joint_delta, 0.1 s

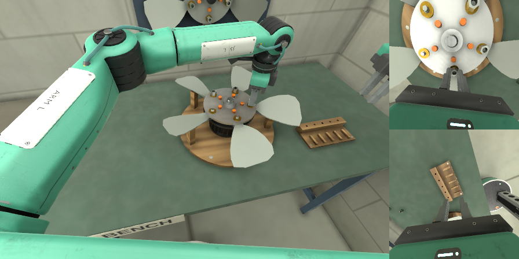R joints 110 70 -99 97 -82 99 116, 555 -475 207, 0 1 -100, -100 -2 0, 26. L joints 96 -8 -93 64 -84 89 -36, 604 -172 133, 0 0 -100, 95 -30 0, 16. Torso joints 608. Base. Head 3 50. Camera 133 0 532, 64 3 -77, 5 -100 0

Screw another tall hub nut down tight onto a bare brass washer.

R500499500500500500500500 L494502509500491506194484 B500500500 E499500
